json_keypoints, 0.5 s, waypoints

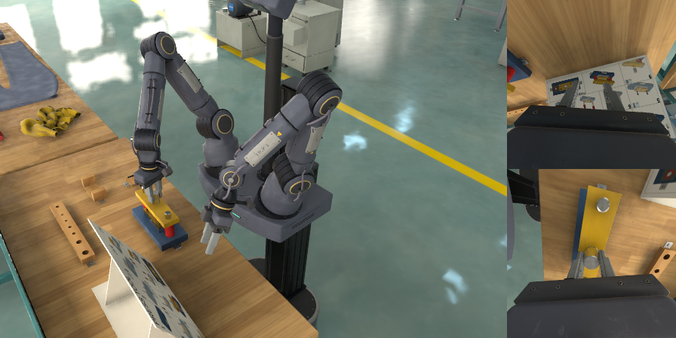R 375 -133 141, 0 0 -100, 98 22 0, 26. L 400 199 181, 42 0 -91, 37 91 17, 46. Base. Camera 911 948 1087, -55 -60 -58, -75 66 2
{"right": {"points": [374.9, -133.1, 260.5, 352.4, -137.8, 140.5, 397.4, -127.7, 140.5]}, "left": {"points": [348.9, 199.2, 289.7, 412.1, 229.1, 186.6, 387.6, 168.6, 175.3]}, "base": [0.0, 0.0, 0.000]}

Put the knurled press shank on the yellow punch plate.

{"right": {"points": [375.0, -133.4, 259.7, 349.4, -116.7, 139.8, 400.9, -149.5, 139.7]}, "left": {"points": [348.9, 199.3, 289.6, 412.1, 229.3, 186.7, 387.6, 168.8, 175.3]}}
